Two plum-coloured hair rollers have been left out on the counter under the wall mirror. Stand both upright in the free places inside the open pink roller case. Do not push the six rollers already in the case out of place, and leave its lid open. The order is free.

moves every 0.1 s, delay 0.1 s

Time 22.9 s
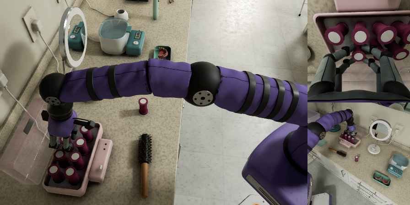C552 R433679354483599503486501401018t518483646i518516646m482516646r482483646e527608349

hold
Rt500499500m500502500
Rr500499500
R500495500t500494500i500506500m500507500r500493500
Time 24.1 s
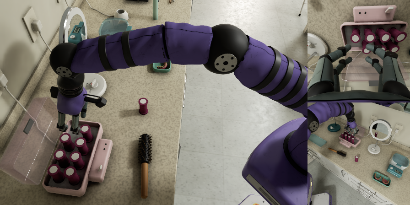C552 R447662365483598503486501401035t518475646i518525647m482525646r482474646e539582356

R543499531
R544501531
R543502531
R543504532
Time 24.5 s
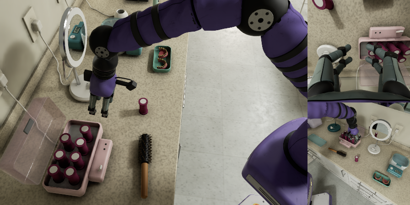C552 R466662379482598502486500401035t518475646i518525647m482525646r482474646e553567364

R543508531
R541512530e521486511
R538516528
R531517522
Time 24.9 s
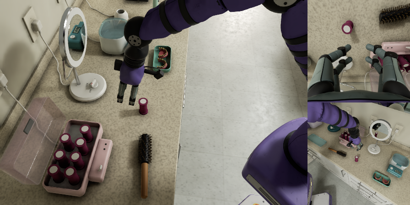C552 R484667392482598502486500401035t518475646i518525647m482525646r482474646e563561370

R522515516
R513511508
R506507503
R502503501
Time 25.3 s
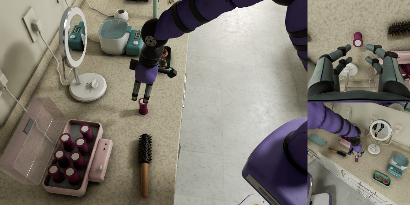C552 R491672396483598502486500401035t518475646i518525647m482525646r482474646e565561373

hold
hold
hold
R500508500
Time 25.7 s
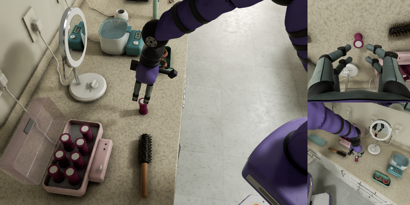C552 R491673397483598502486500401035t518475646i518525647m482525646r482474646e565561373

R501517501
R501523501
R501524500
R500520500
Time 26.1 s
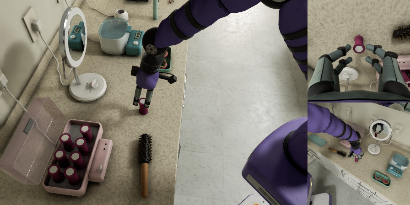C552 R491682397483599502486500401035t518475646i518525647m482525646r482474646e561565375

R500515500t500502500i500497500m500498500r500502500
R500510500m500497500r500503500
R500507500t500503499i500495499m500495499r500505499
R500503500t500500501i500499500m500499500r500500501
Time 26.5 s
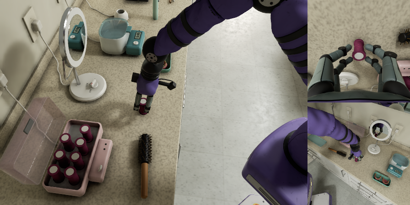C552 R491687397483599502486500401030t518477646i518522646m482523646r482477646e559567376

Rt500503499i500495499m500496499r500504499
Rt500501500i500499500m500499500r500501500
Rt500506500i500496500m500494500r500507500
Rt500509501i500497501m500497501r500509501
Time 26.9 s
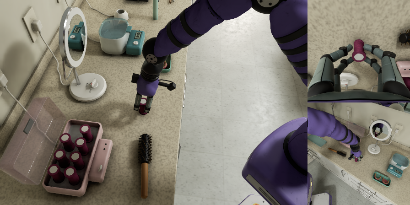C552 R491687397483598502486500401024t518479646i518519646m482520646r482480646e559567376

Rt500504501i500496501m500497501r500504501
Rt500505500i500496500m500496500r500505500
Rt500501500i500498500m500498500r500501500
Rt500505498i500495498m500495498r500507498
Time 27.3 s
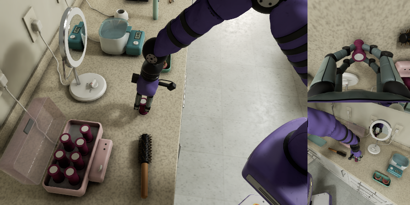C552 R491687397483598502486500401013t518486647i518515647m482515647r482486647e559567376

Rt500505498i500495498m500495498
hold
hold
Ri500498499r500502499
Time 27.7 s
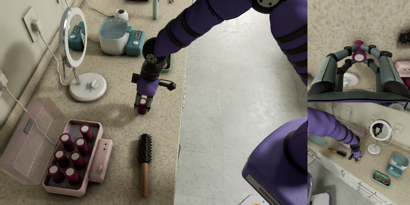C552 R491687397483598502486500401006t518490645i518512645m482512645r482491646e559567376

hold
hold
R500493500i500498500
R500485500
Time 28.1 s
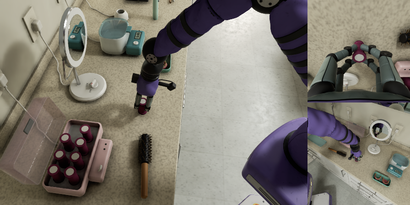C552 R491686397483598502486500401006t518490645i518512645m482512645r482491645e559567376

R501474500
R500464499
R494456496
R487453493r500502500
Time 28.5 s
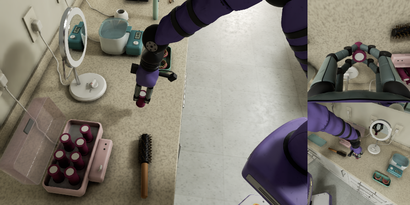C552 R490671396483598503486500401004t519490645i518511645m482511645r482491645e565560373

R475460487r500501500
R465470481
R459482478t500501500r500502499e478512487
R456490476
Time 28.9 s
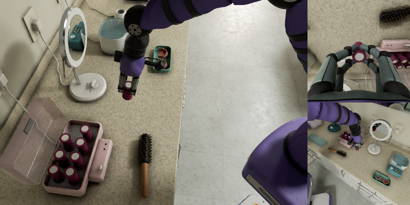C552 R476657389483599502486500401004t519490645i518511645m482511645r482492645e560562368

R454496475i500498499
R454500475
R454502476500500501500i500499500m500499500r500501500
R455502476
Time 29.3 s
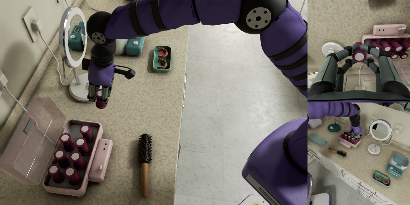C552 R456657378483599502486500401004t519491645i518511645m482511645r482492645e546575363

R456504477
R459505478m500500501r500500501
R468506483500500502500t500500501i500501500
R479505489r500499500
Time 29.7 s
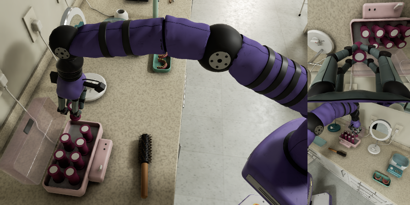C552 R438659368483598502486500401005t519491646i518511646m482512646r482492646e532596357

R489502495500500502500
R494501498500500502500t500498500i500499500r500498500
hold
hold
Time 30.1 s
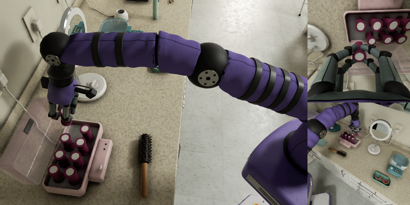C552 R435660367481598502486499401006t519489646i518511646m482512646r482490646e530601356

Rr500499500
hold
R501501500
R501507501500500499500m500501500
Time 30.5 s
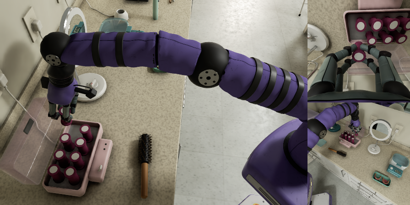C552 R435660367480598502486499401007t519489646i518511646m482512646r482489646e530600356

R502515502500500498500
R502524502500500497500
R501528502500500497500
R500528500500500498500
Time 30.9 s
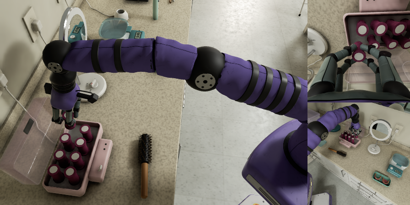C552 R436670368484599502486500401007t519489646i518511646m482512646r482489646e528606356

R500525500
R501517500500500499500
R501511500
R500508500
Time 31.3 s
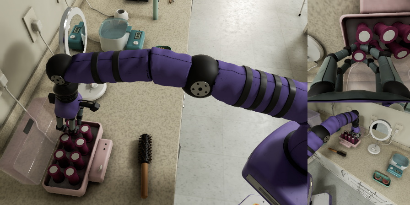C552 R436679368486599502486500401007t519489646i518511646m482512646r482489646e527611356

R500505500i500501500
R499502500t500499500r500499500
R498500500t500497500i500503500m500502500r500497500
R498498500500500501500t500495501i500505501m500505501r500494501
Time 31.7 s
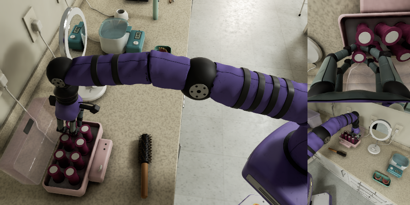C552 R435680368486599502486500401009t519487646i518512646m482513646r482488646e527613356

R498496500i500504501m500503501r500496501
R499494501501500501500t500495500i500506500m500505500r500494500
R499496500i500504500r500496500
R500496500500500501500
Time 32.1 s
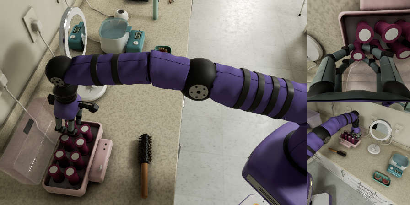C552 R435678368485599503486501401021t519481647i518518646m482518647r482482647e527612356

hold
hold
hold
R500493501t500494500i500506500m500506500r500494500
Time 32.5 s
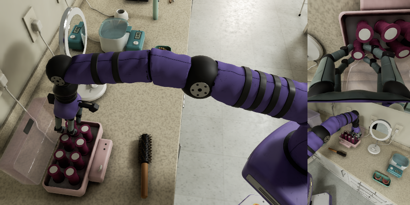C552 R435678368484599503486500401022t519481647i518519646m482519646r482481647e527611356

R501486501t500497500i500503500m500503500r500497500
R502476500500500501500t500493500i500508500m500507500r500493500
R504468500t500490500i500511500m500511500r500489500
R512460499499500497500t500485500i500515500m500516500r500484500
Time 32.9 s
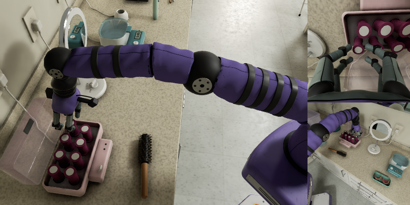C552 R435668368483599503486500401039t519472647i518527647m482527647r482473647e529605356

R523457497499500493500t500485500i500516500m500516500r500484500
R533462495499500489500i500511500
R538469494498500488500
R533480495499500492500
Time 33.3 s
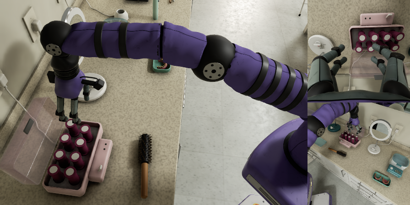C552 R449652366497600500486500401068t519458647i518542647m482542647r482458647e533592356

R526487495500500496500
R517493496
R509497498
R504499500
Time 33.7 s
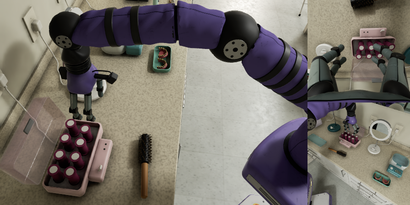C552 R457648365500600501486501401069t519458647i518543647m482542647r482457647e540581356

hold
hold
hold
hold
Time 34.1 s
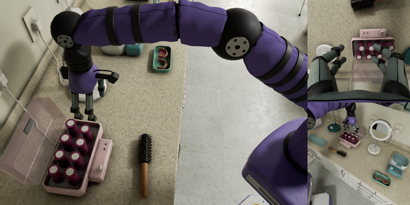C552 R457648365500600500486500401069t519458647i518543647m482542647r482457647e540581357

hold
hold
hold
hold
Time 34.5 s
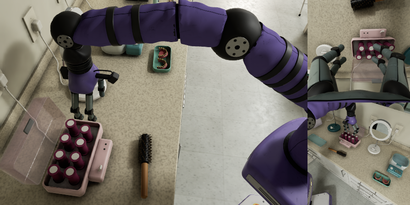C552 R457648365500600500486500401069t519458647i518543647m482542647r482457647e540581357

hold
hold
hold
hold
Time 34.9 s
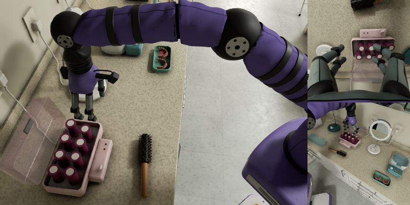C552 R457648365500600500486500401069t519458647i518543647m482542647r482457647e540581357

hold
hold
hold
hold
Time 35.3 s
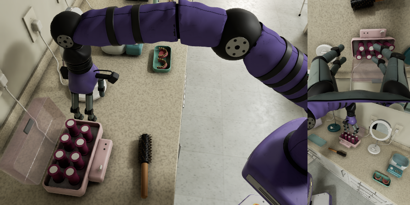C552 R457648365500600500486500401069t519458647i518543647m482542647r482457647e540581357

done
